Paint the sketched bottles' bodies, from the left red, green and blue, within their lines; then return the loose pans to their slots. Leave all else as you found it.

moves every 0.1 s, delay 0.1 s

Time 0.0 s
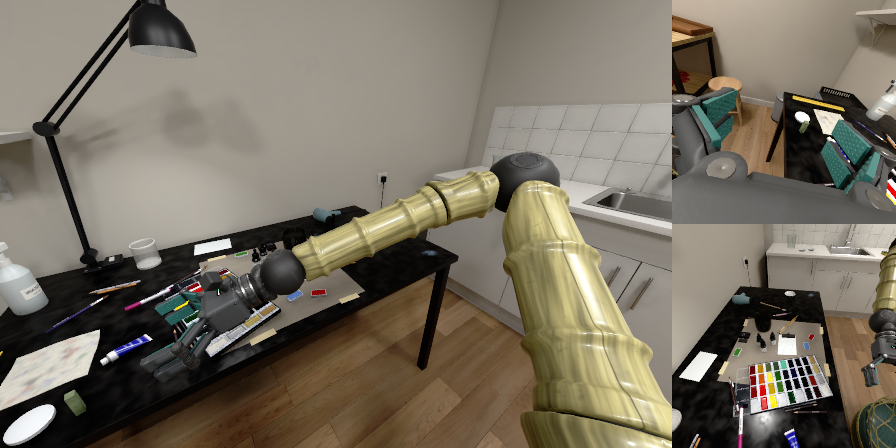C525 R424586321415529457455502589112e585530362

hold
R503499504502499500500
R508499510505497499500
R514498518508495499500
R520497525512493498500
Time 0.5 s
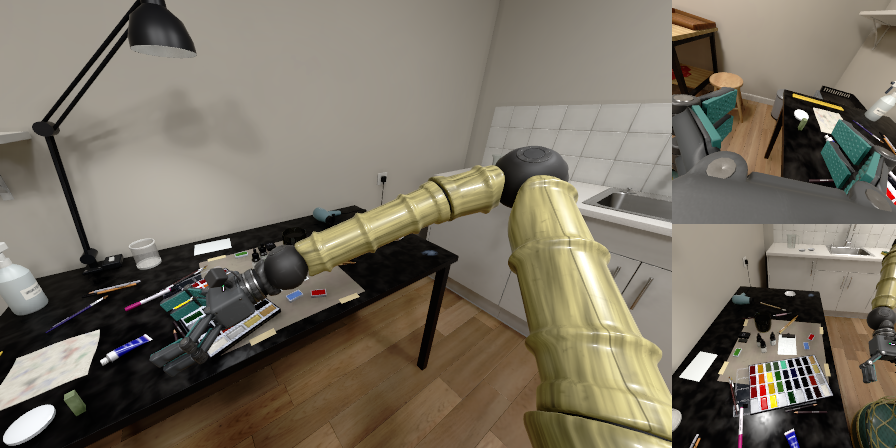C525 R427585324416531456453498588112e586527361

R525497532515491497500
R527496535516490497460
R527497537517490496460
R527498539517490495460e505476481
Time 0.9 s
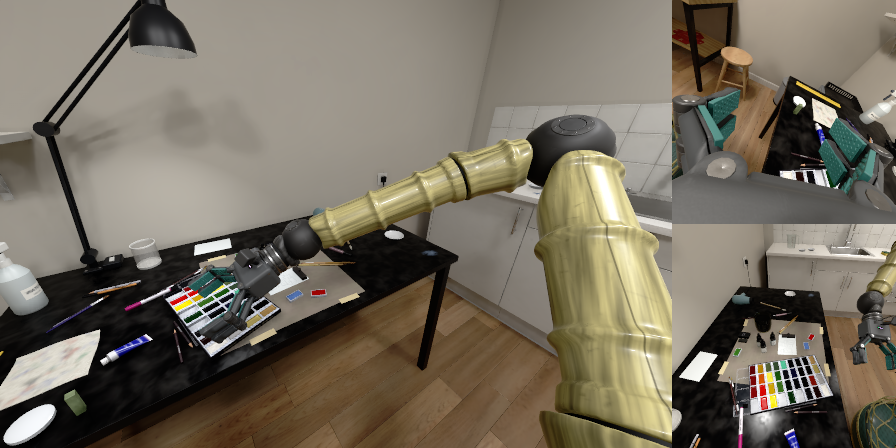C525 R438584338423543453441482579098e591514352

R527498539517490495473
R527499540517491495500
R526499540517491495500
R525499540517491494500
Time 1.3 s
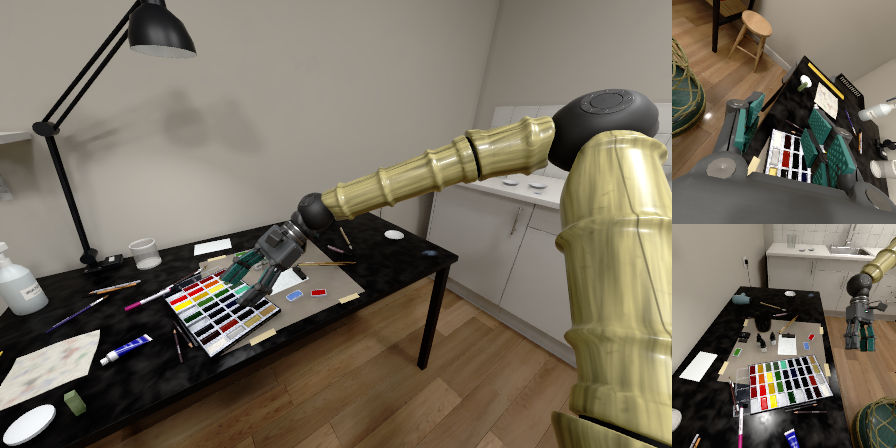C525 R449583355433559455430468564060e593506344

R525500540517491494500
R525501540517491494500
R525501539517491494500e498492494
R524501539517490494500
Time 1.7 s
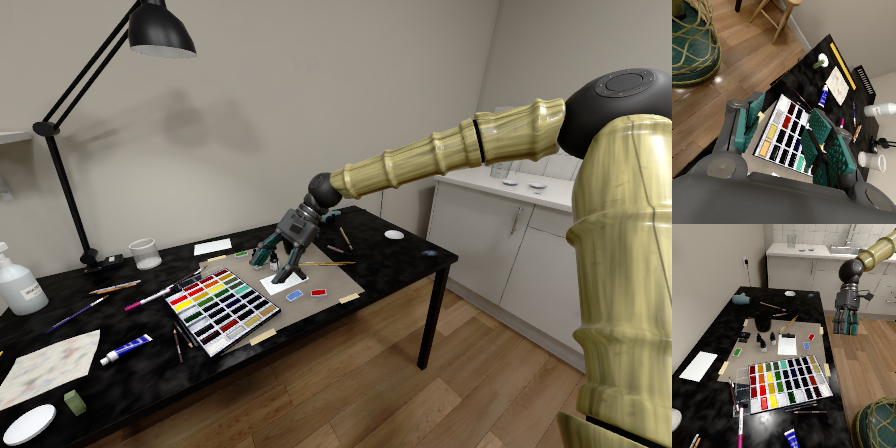C525 R460583372443574463420460545060e592501340

R524503539517490494500
R523503538517491493500
R522502537516491493500
R520503535516490492500e492494497
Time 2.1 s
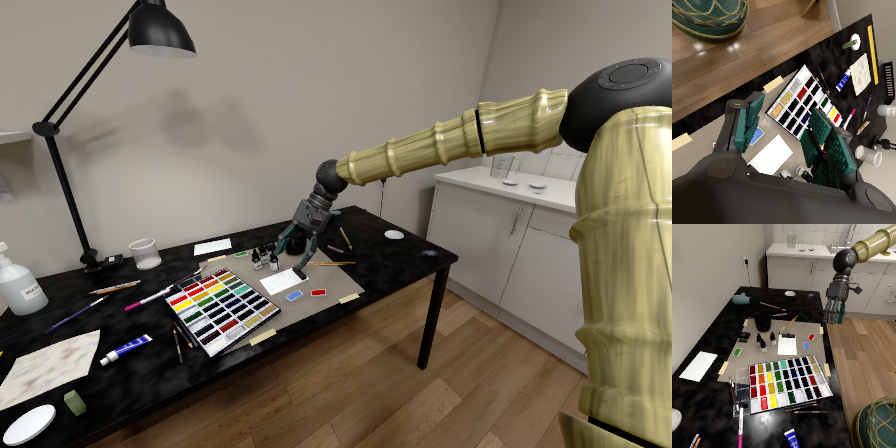C525 R471585388454585475412459523060e591498338

R519505534516490492500
R518505532516491492500
R516504528517491492500
R514504526517491492500
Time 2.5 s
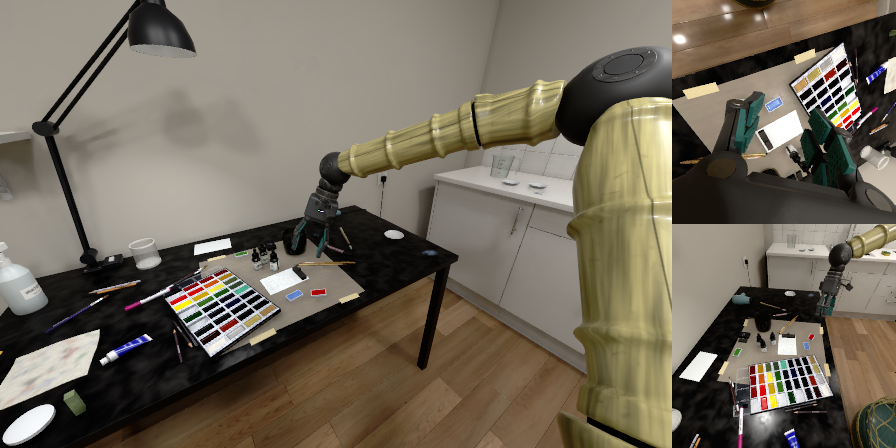C525 R479586401465593488406465504060e588496337

R511505524516491492500
R510505522516491492500
R508505519516492492500e487488493
R506504516517492492500e486487491
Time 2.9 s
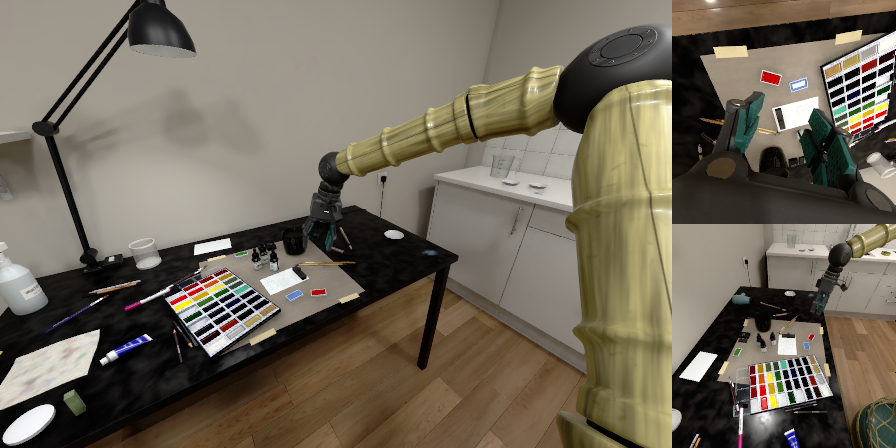C525 R485588413477597509404479482060e584491335

R504503514516492492500e484486490
R503503511514493492500
R502502509511495494500
R501501506507496496500
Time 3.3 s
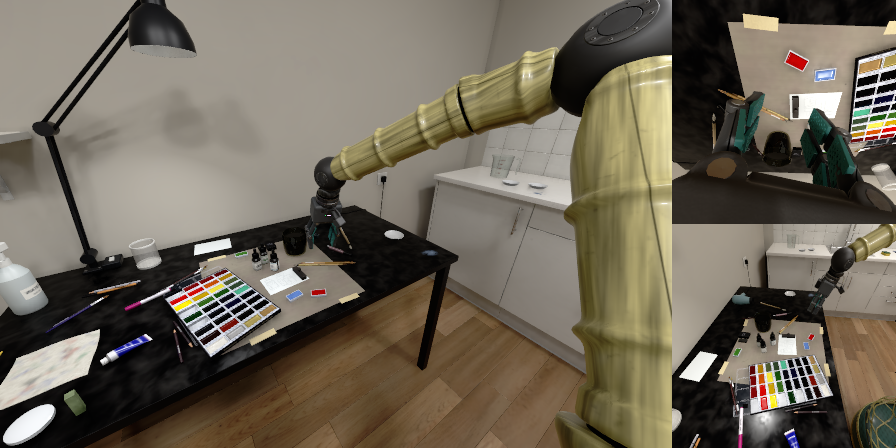C525 R487590419486595527405495469060e578486331

R500501503504497498500
R500501502503499499500
R500501500502500499500
hold
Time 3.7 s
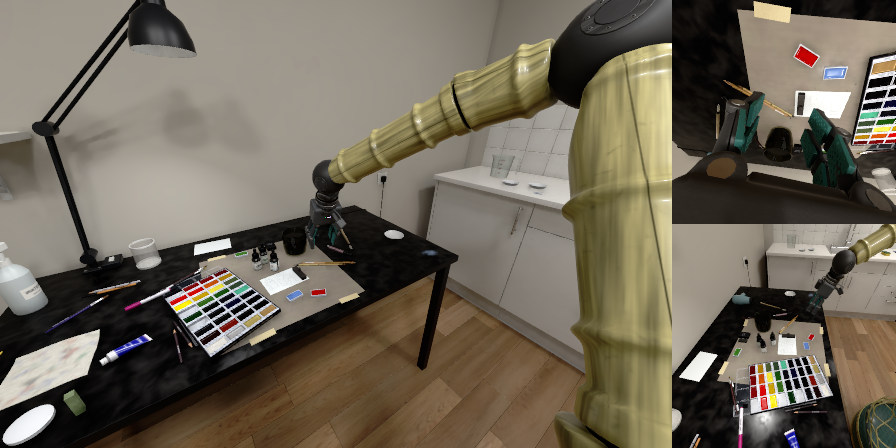C525 R487590420488594533406499466060e575484329

R499500500
hold
hold
hold
B501500501
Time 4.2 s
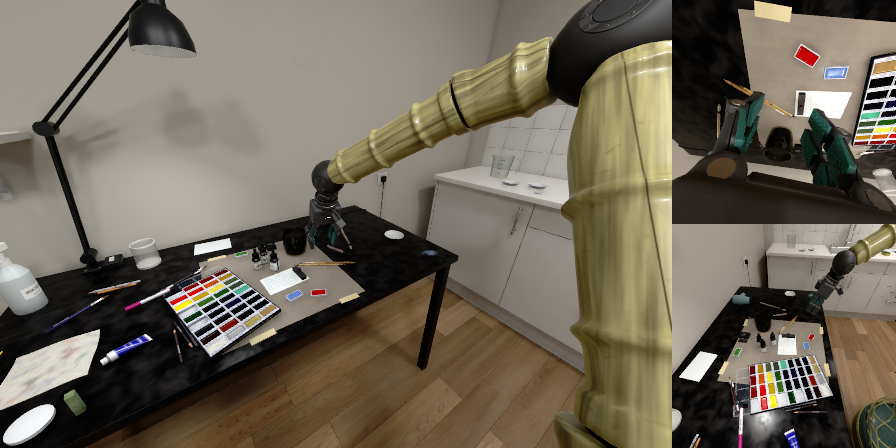C525 R487590420488594533406500466060e574483329

B509500506
R500500500 B524500514
B538501522
R498503503 B549501529
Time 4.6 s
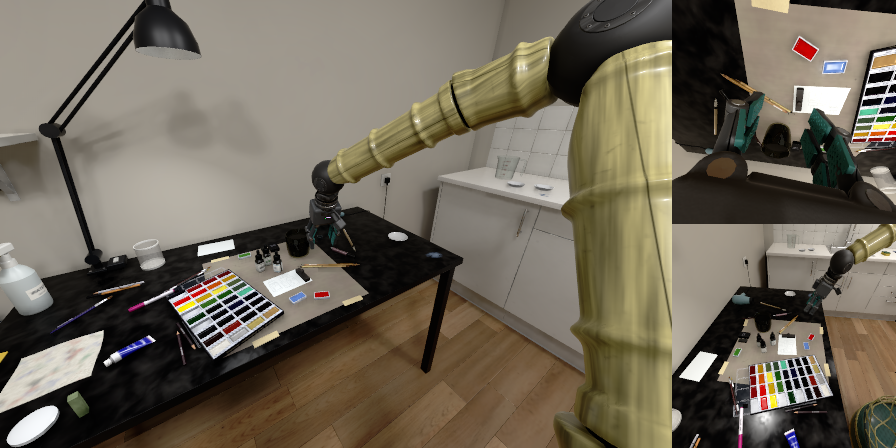C524 R487590420488593534406500466060e574483330

B555502532
R498499500 B557502533
B554502531
B545501525
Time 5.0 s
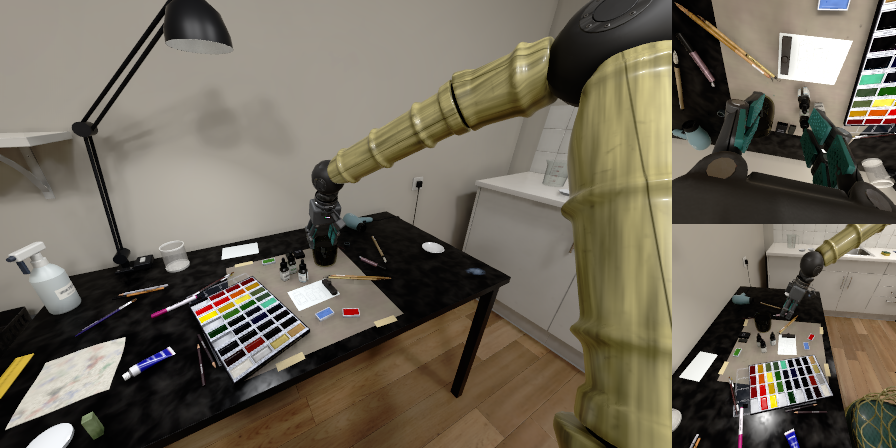C525 R487590420488594533406500466060e574483329

B532501518
R503497497 B517500510
hold
hold
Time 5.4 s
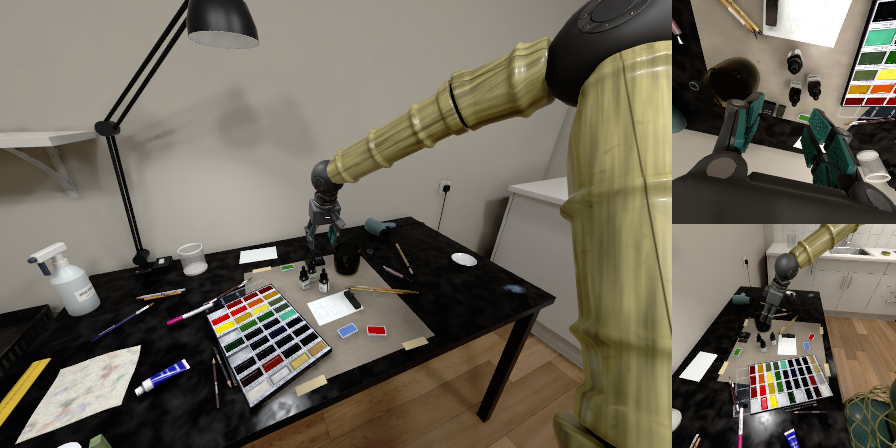C525 R487591420488594533406500466060e574483328

hold
hold
hold
hold
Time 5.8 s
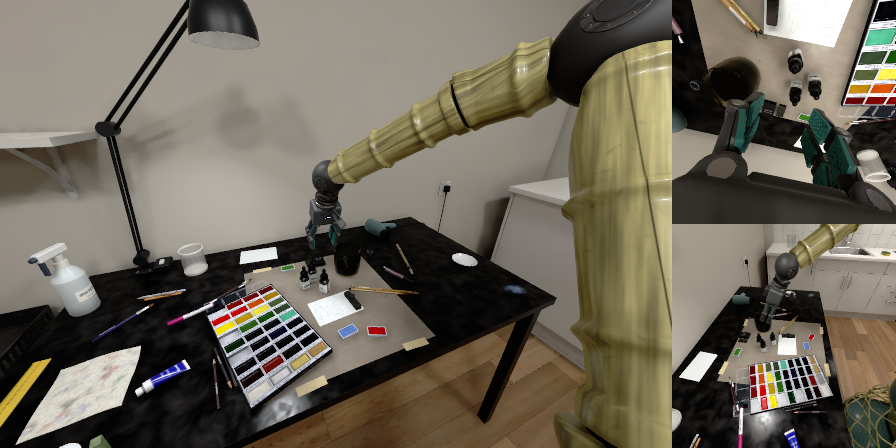C525 R488590420488594533406500466060e574483329

R508502505498501500500
R517506511496502500490
R529510518493503500500
R537512523491503499500e524525519
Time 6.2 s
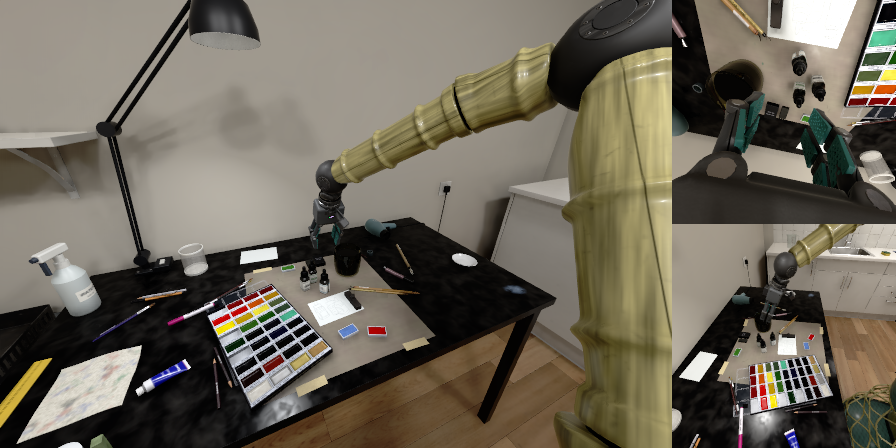C525 R491591422489595531405499468058e577485331

R543513527489504499500
R545515529489504499500
R546515529489505498500e515527520
R545514528489505498500e511528521
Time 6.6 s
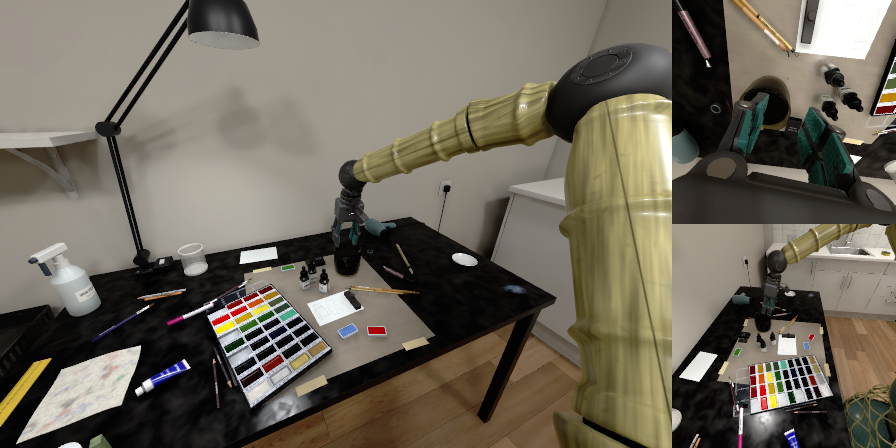C525 R509597433491598516404495473050e586496339

R545514528489505498500e508527520
R545514529489504498500e503527520
R544514529489504497500e499528521
R544514528490505497500e496529522
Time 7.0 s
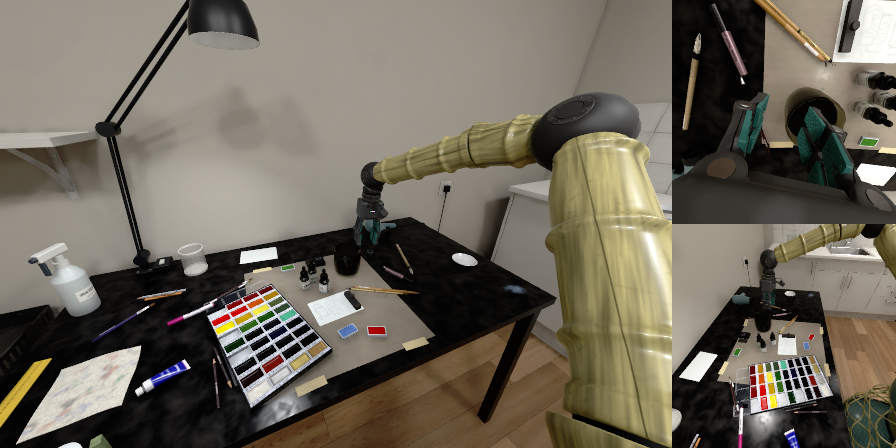C525 R528603446494600500402494481050e590508348

R545515528490505497500e493530523
R545515528490504497500e489532524
R545515529489504496500e484537525
R543514528490504496500e482542527
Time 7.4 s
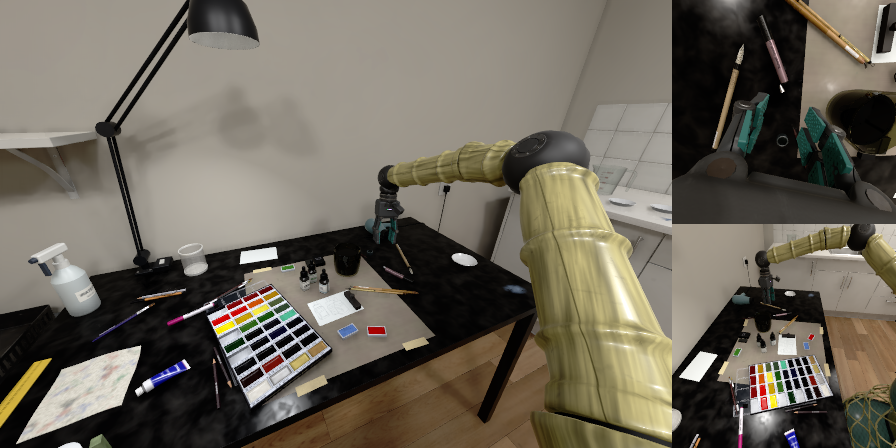C525 R548610458497599484401495488050e587522358

R539513526491504496500
R534511522492504496500
R524508515494502497500
R515505510497501498500
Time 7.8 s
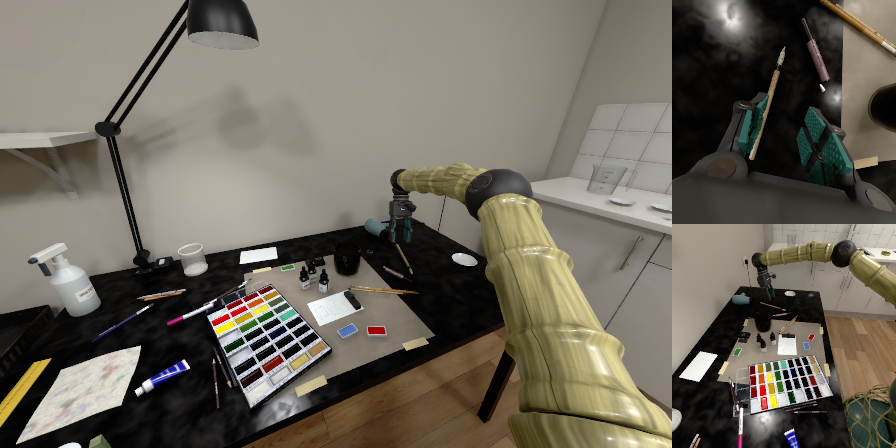C525 R566615469500595470400498495050e578541369

R509502505498501498500
R505501503
hold
hold
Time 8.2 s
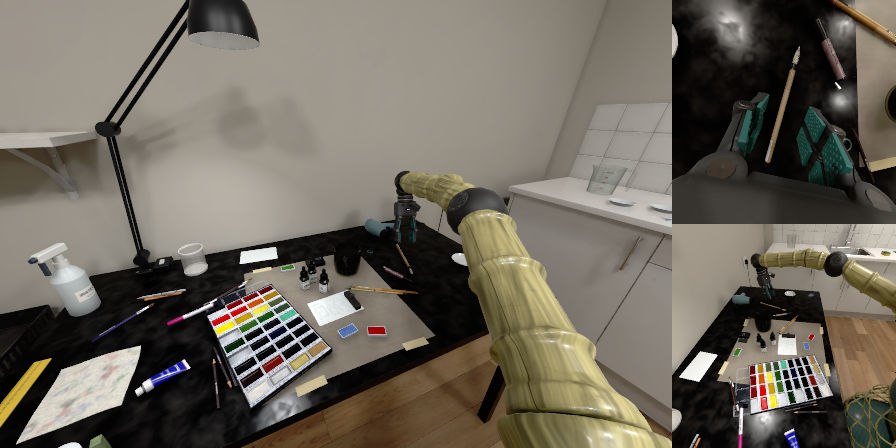C525 R571617472501594466400500496050e574550372

hold
hold
hold
R499499500
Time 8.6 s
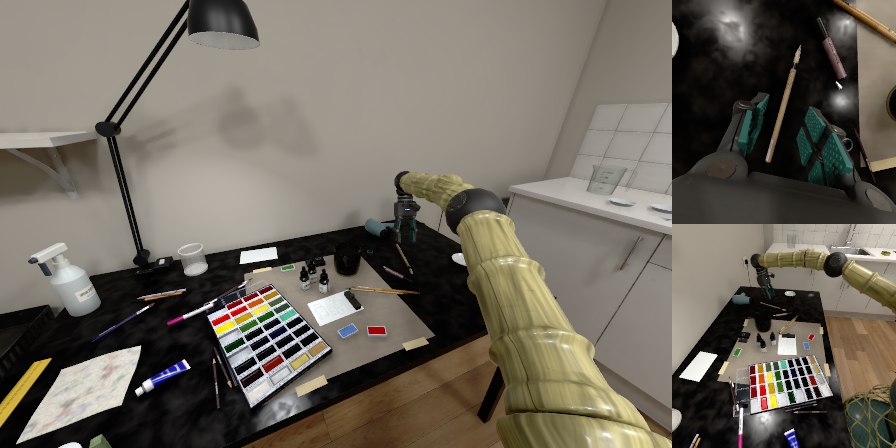C525 R571617472501594466400500496050e574550372

hold
hold
hold
R499507495500500500472
R500517491
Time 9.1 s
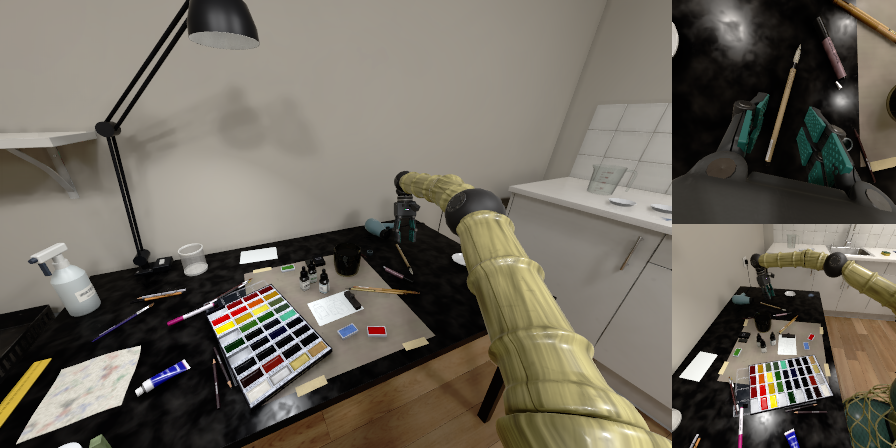C525 R571617472501594466400500496050e573550373

R501526487
R501531486
R500526490
R499518494
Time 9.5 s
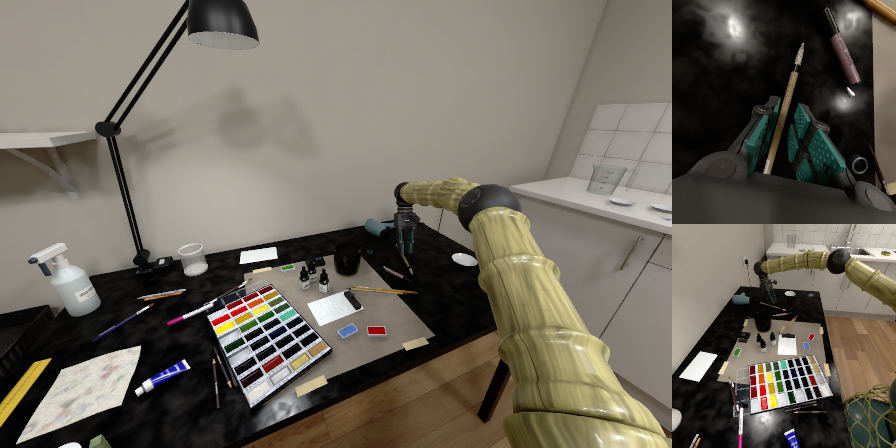C525 R571629467501594466400500496022e579547370

R499510497
R500506499
hold
hold
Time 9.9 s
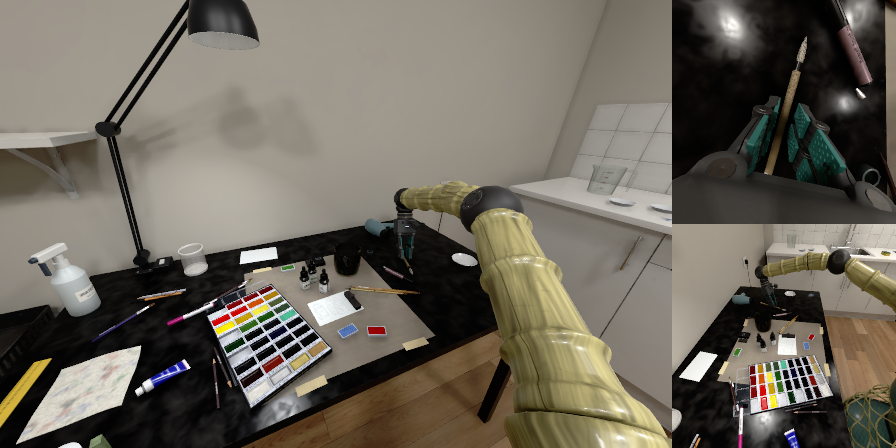C525 R571633466501594466400500496022e580548370

hold
R499500499500500500478
hold
hold
hold
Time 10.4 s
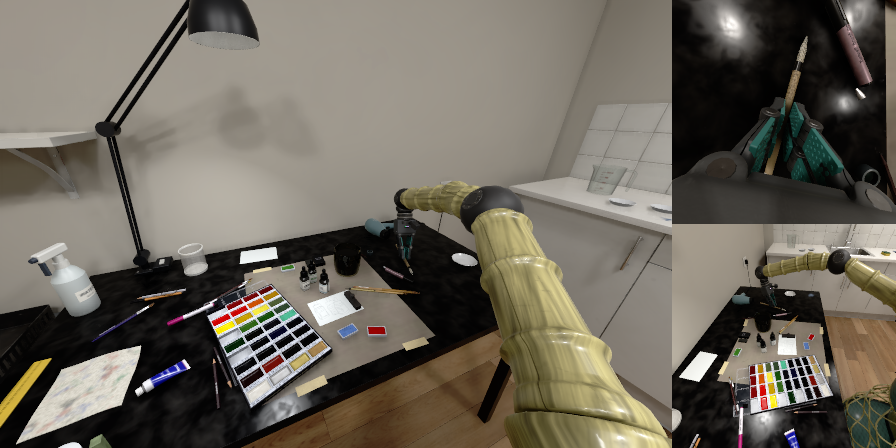C525 R571634466501594466400500496010e581548370

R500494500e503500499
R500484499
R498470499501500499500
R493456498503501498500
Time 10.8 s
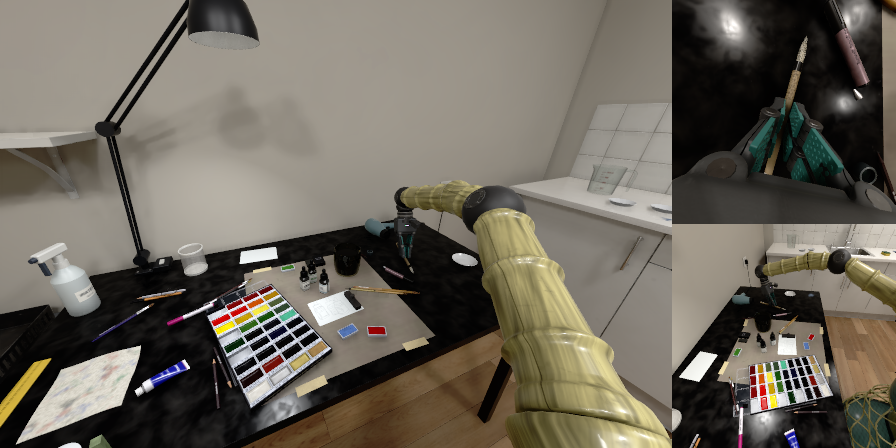C525 R571631466501594466400500496009e582547370

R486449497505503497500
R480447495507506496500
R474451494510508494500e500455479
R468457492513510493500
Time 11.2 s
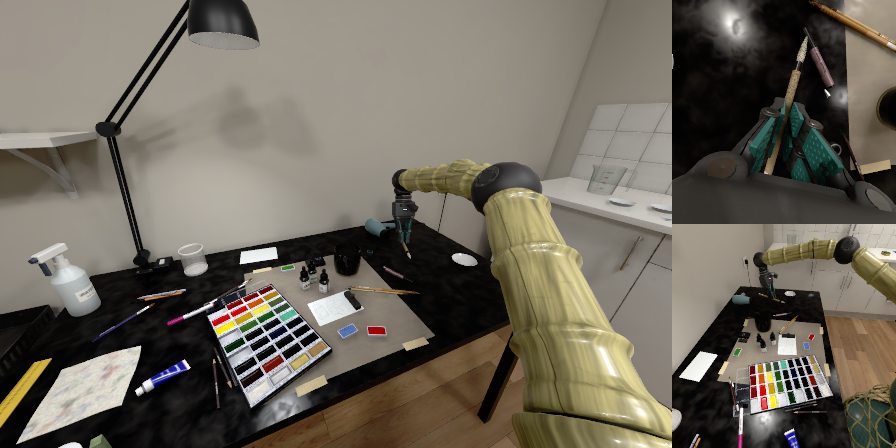C525 R565611465504596472400504501009e581532365

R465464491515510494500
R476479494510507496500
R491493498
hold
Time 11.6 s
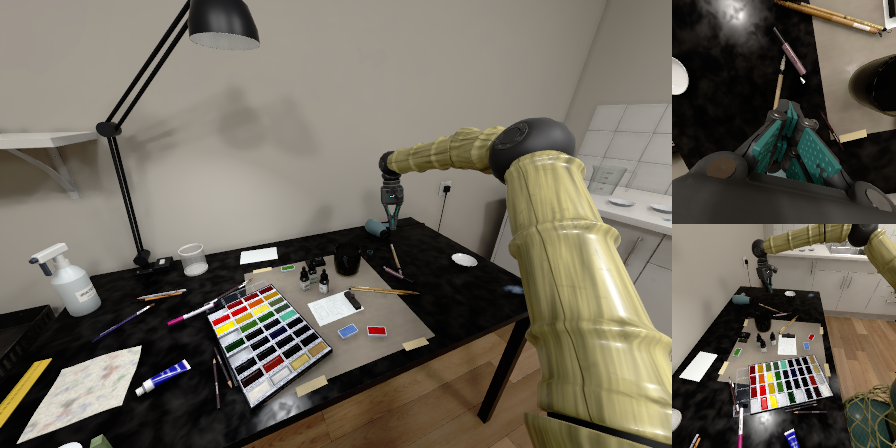C525 R554597462509599489402511514000e580514356

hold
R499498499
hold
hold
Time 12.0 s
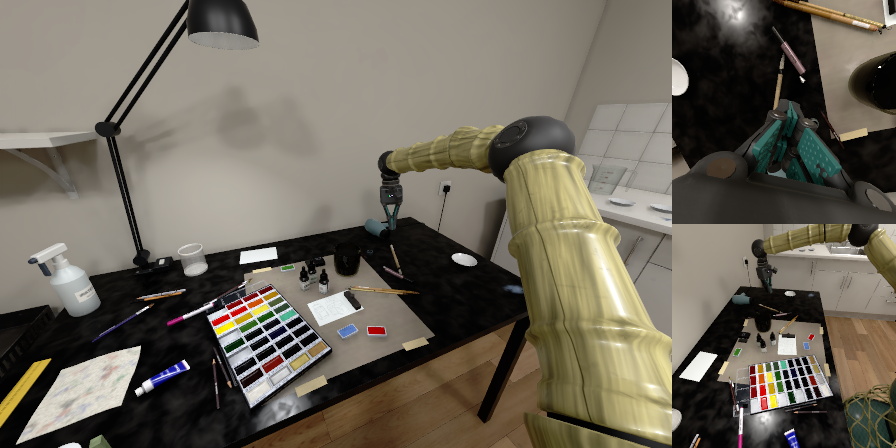C525 R553597462510599489402511516000e579514356

R500500500
R500501500499500500540
R503507503497499501540
R507517506494497503540
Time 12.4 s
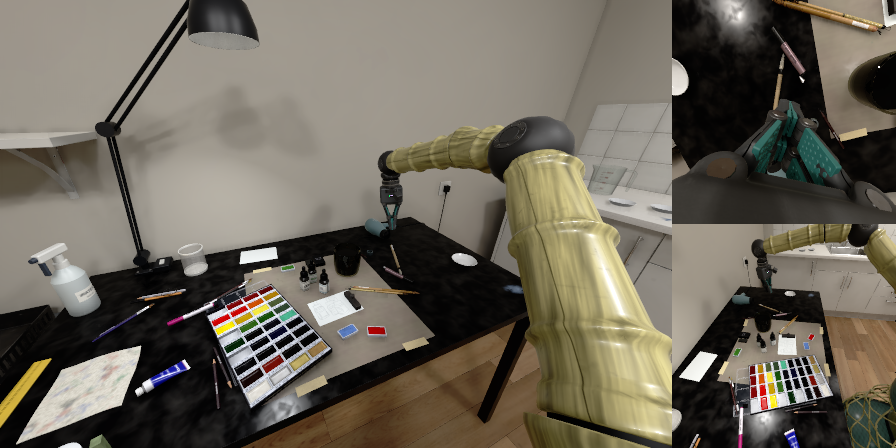C525 R553597462510599489402511516000e579515356

R511528511491496505536
R514534513489496506500
R513533513489496506500
R511527510491496506500
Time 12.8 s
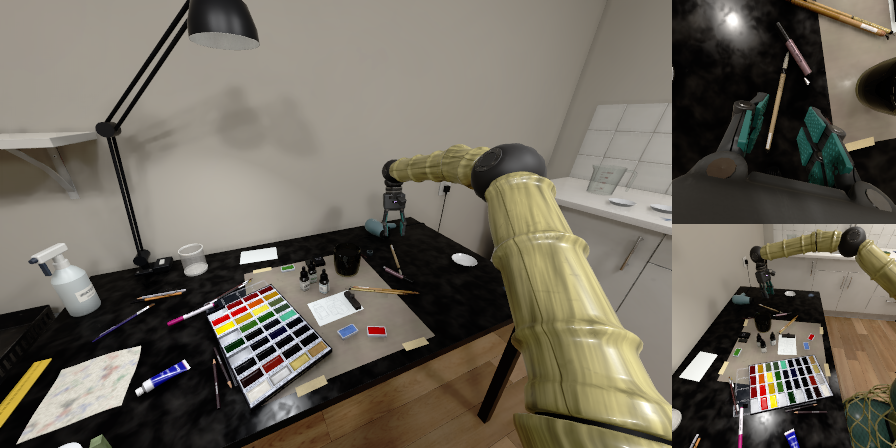C525 R557607467504597477401506509050e577528364

R507519506494497504500
R504512504496498502500
R502506502498499501500
R501503501499499501500
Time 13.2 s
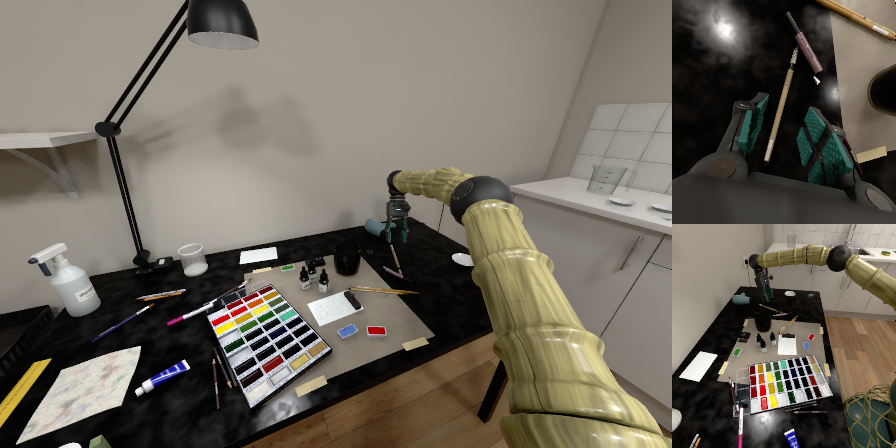C525 R561617470499594467400501504050e573544371

R501501500
R500500500
hold
hold
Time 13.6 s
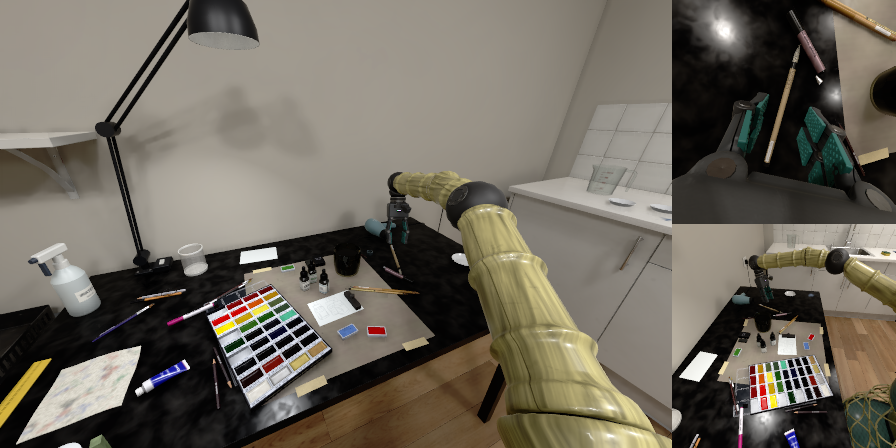C525 R562618470498594466400500504050e573546371

hold
hold
R500499499
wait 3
R499508495500500500472
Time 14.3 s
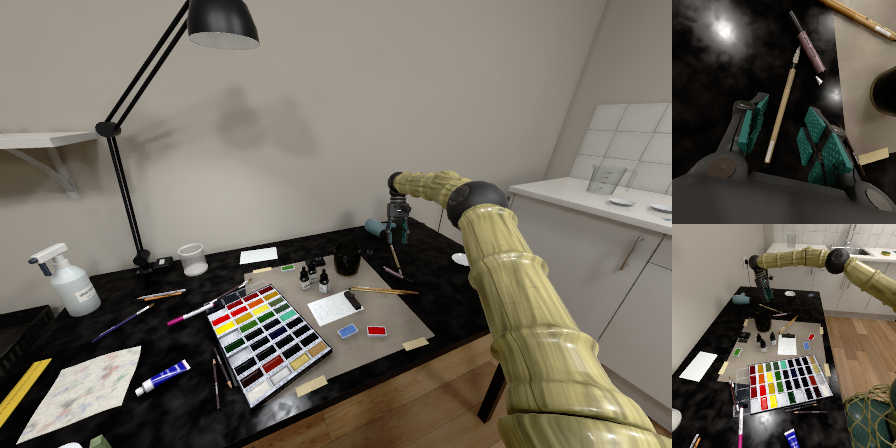C525 R562618470498594466400500504050e573545371

R499517491
R500526488499500499500
R499530487e513501497
R499526490
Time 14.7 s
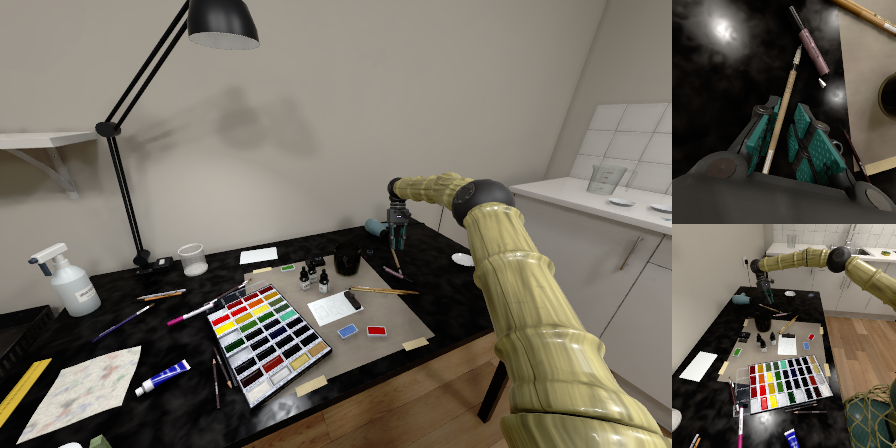C525 R562624467499594466400500504022e576544371

R500517494
R499509497
R499505499
R500502500
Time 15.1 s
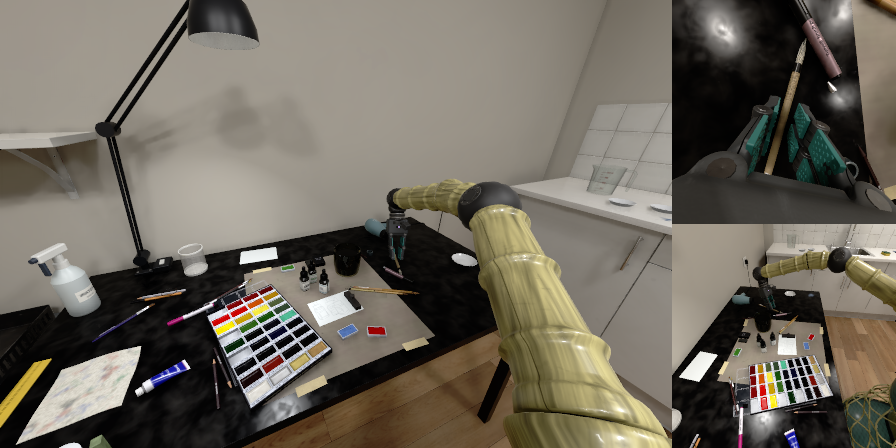C525 R562633464499594465400501504022e579546370

hold
hold
hold
R500502500500500500478
hold
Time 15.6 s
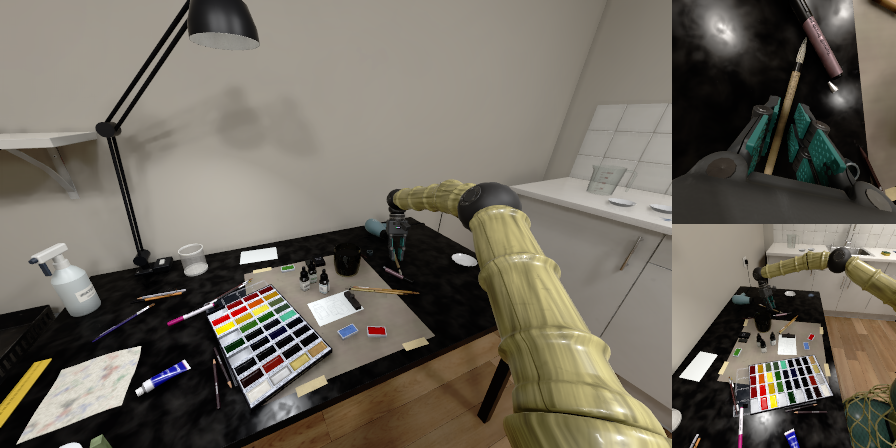C525 R562634464499594465400500504022e579546370

hold
hold
R500500500
R500492501
R500481502
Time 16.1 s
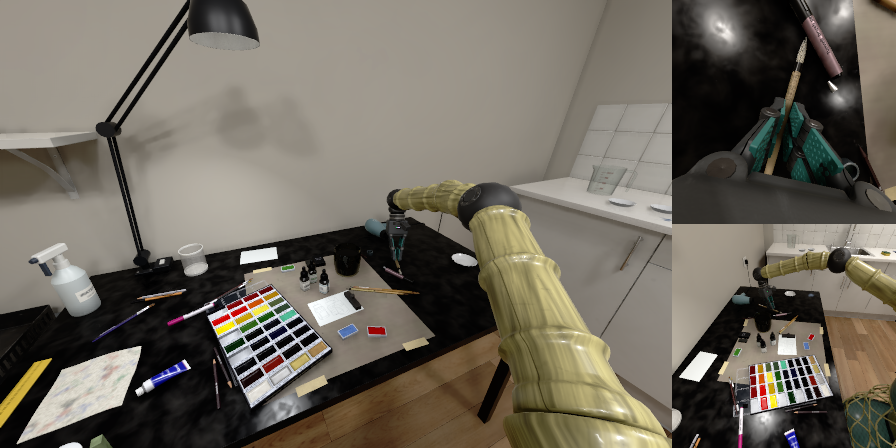C525 R561634464499594465400500503009e579546370

R496465500502501499500
R491454498504502497500
R484449495508505495500e503460485
R478451494510507494500e502455480
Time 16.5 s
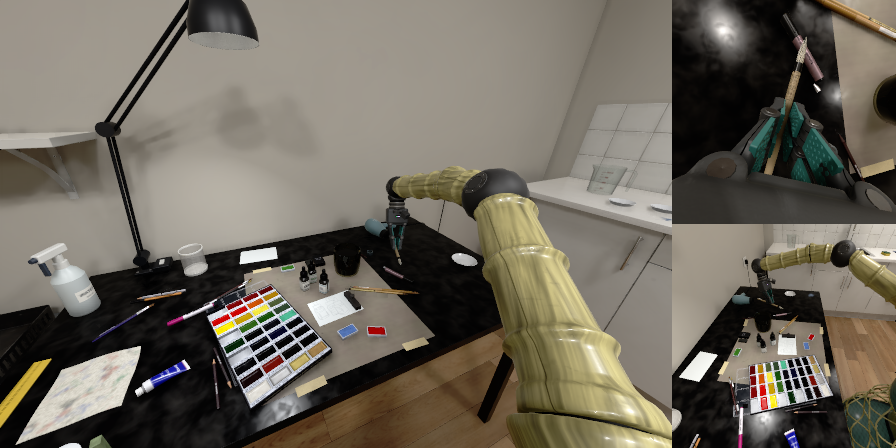C525 R560621465500595468400502505009e578538368

R474456493512508494500
R471462493514509493500
R470468492515510493500
R470472492515510494500
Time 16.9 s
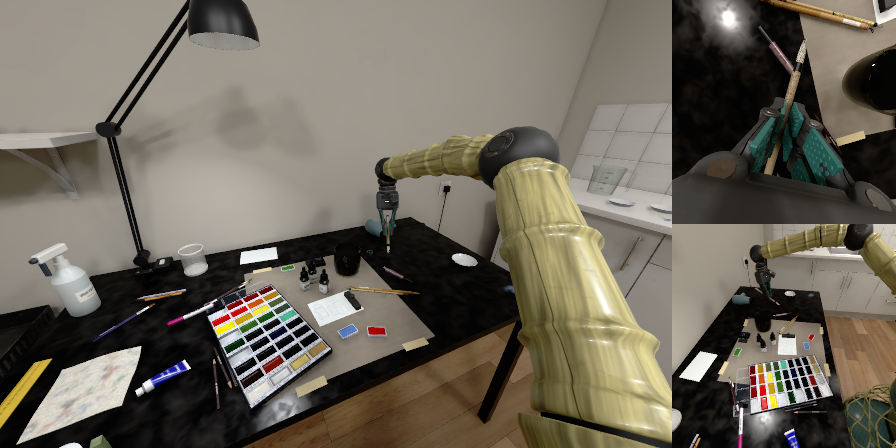C525 R548601462508599487403510520009e578518358

R470476493515509495500
R470479493515509495500e483467478
R469482493516509495500e480469478
R469484492516509496500
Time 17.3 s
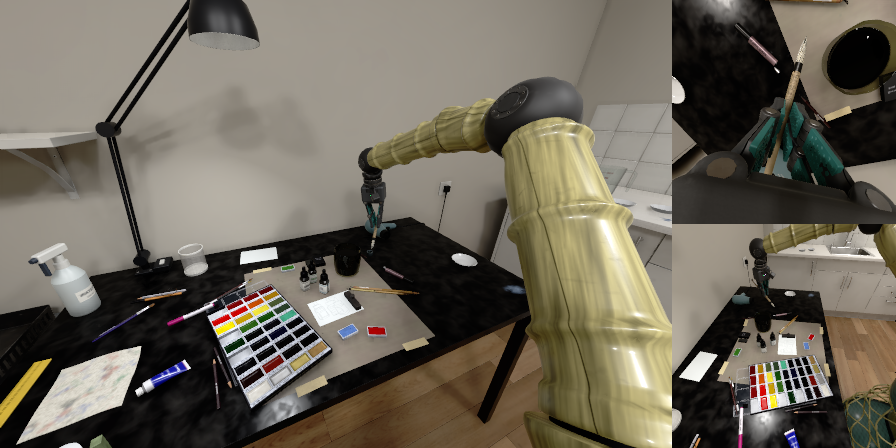C525 R535592459516598508407512536009e571502349

R470486492516509497500
R471488493516509497500
R474491494514508498500
R477494494512507499500
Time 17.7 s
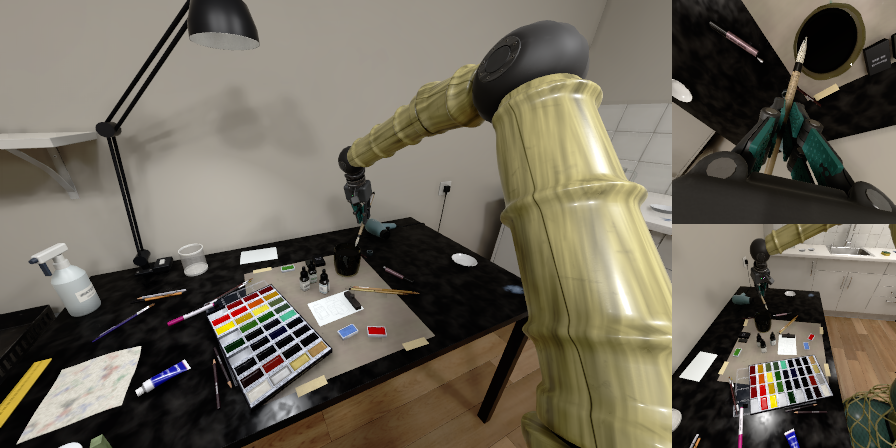C525 R523586456523593529414506550009e558489339

R484497496509505499500
R489499497506503499500e485494493
R494501499503501500500
R497502499502501500500
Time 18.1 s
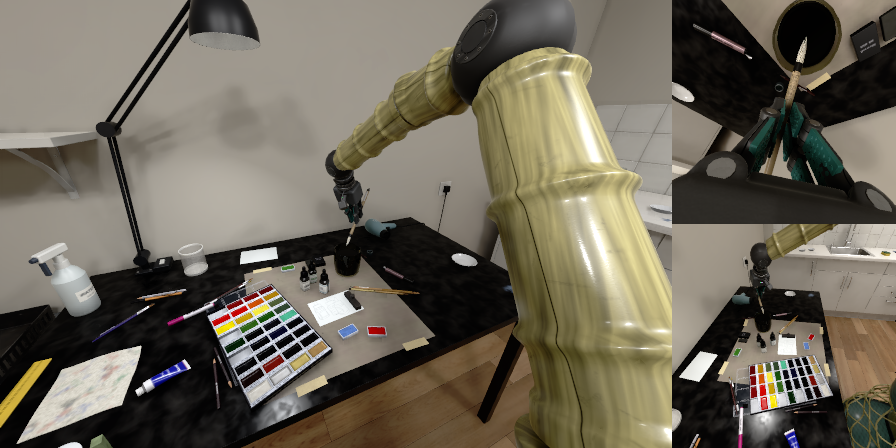C525 R516585454526589538417500556009e548484334

hold
hold
hold
hold
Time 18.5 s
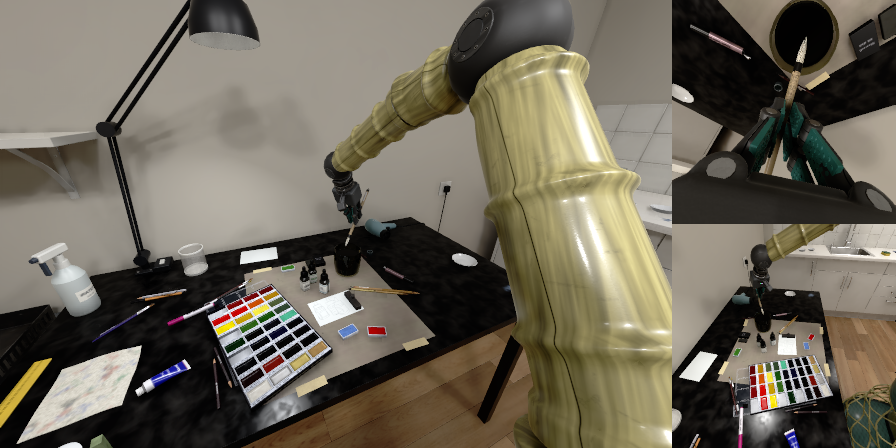C525 R516585454527588539418500557009e546484333

R498505500500497500500
R497512501500494500500
R496522502500492500500
R496529502500490500500
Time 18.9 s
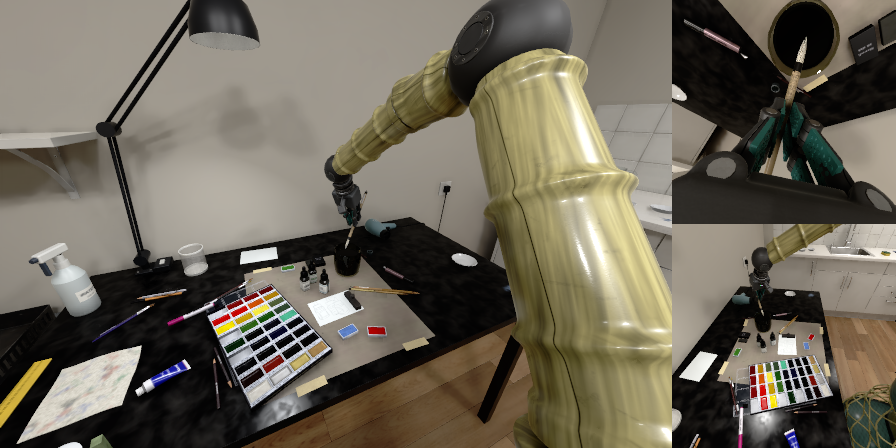C525 R515589455524588540415500552009e547484334

R496529502500490500500
R496524502500493500500e503509509
R493515502e499508508
R492508502
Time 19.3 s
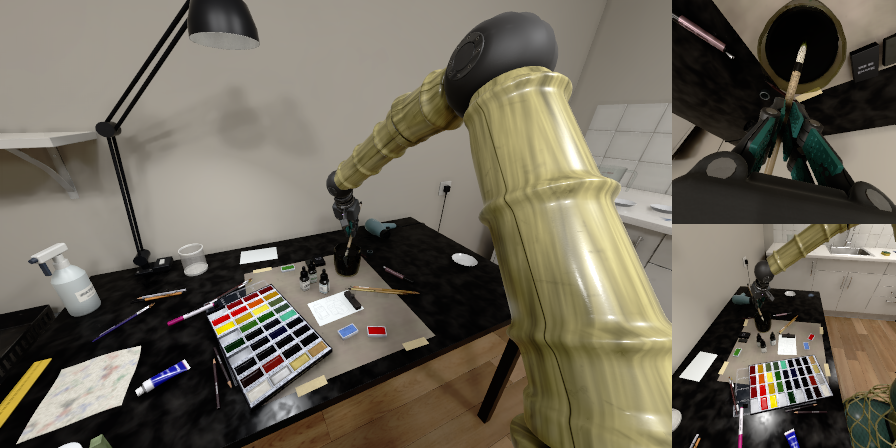C525 R514599456520588542409500542009e548488338

R503502498
R514499493
R509492496
R496486501
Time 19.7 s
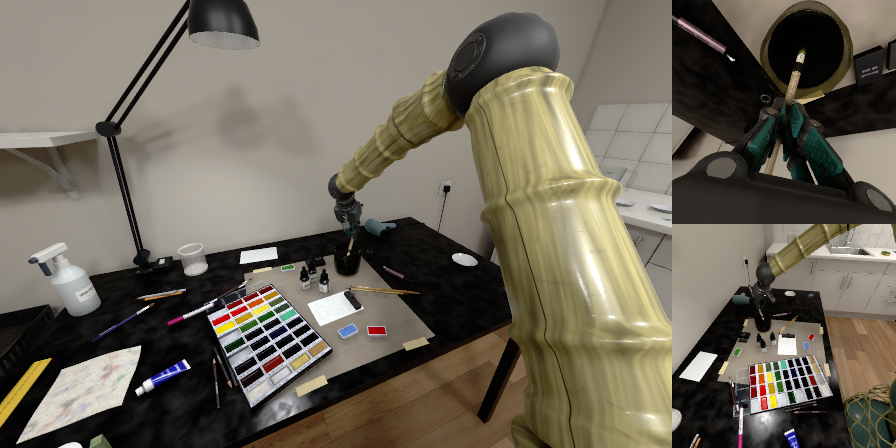C525 R515601455519588543409500542009e548488338

R492481502
R497477498
R503471489e512487486
R505470478499500500500
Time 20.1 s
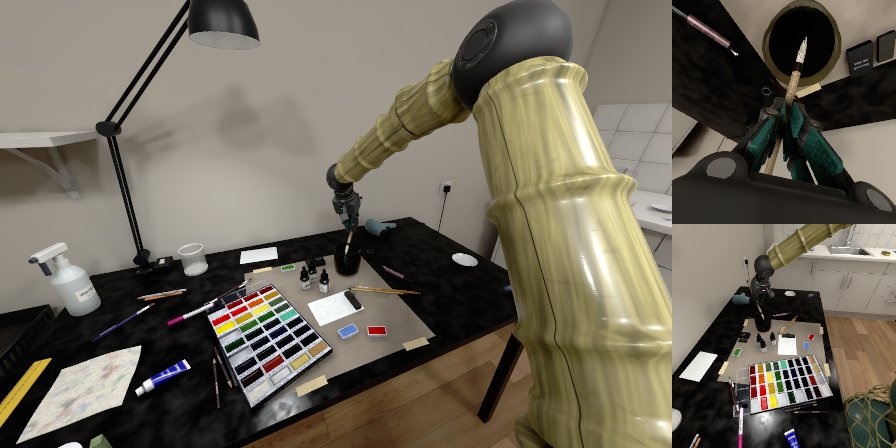C525 R514592454520588543409500542009e549486335

R507477465498500501500
R509488454497500501500e519478469
R511500449497500501500e518480469
R512509448496500501500e515483471
